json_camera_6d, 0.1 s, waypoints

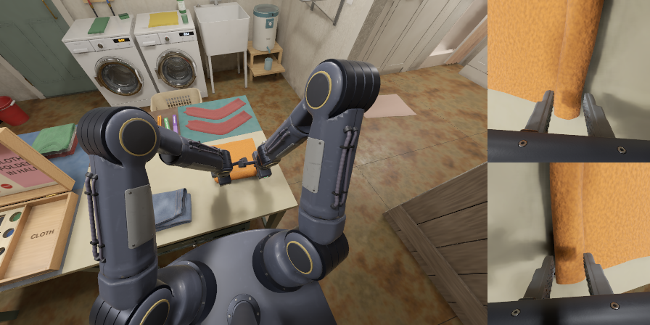R 64 34 805, -10 27 96, -27 -93 24, 36. L -93 60 788, -9 27 96, 26 94 -24, 36. Base. Head -16 56. Camera 1556, 0 -56 -83
{"right": {"position": [0.064, 0.034, 0.805], "rotation": [-0.959, 0.233, -0.162, -0.267, -0.933, 0.240], "gripper": 0.036}, "left": {"position": [-0.093, 0.060, 0.788], "rotation": [0.962, -0.228, 0.152, 0.259, 0.935, -0.242], "gripper": 0.036}, "base": [0.000, 0.000, 0.000], "head": [-0.282, 0.971]}

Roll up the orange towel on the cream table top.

{"right": {"position": [0.062, 0.037, 0.815], "rotation": [-0.959, 0.232, -0.161, -0.266, -0.934, 0.239], "gripper": 0.041}, "left": {"position": [-0.093, 0.065, 0.796], "rotation": [0.962, -0.228, 0.152, 0.259, 0.936, -0.240], "gripper": 0.039}, "base": [0.000, 0.000, 0.000], "head": [-0.282, 0.971]}
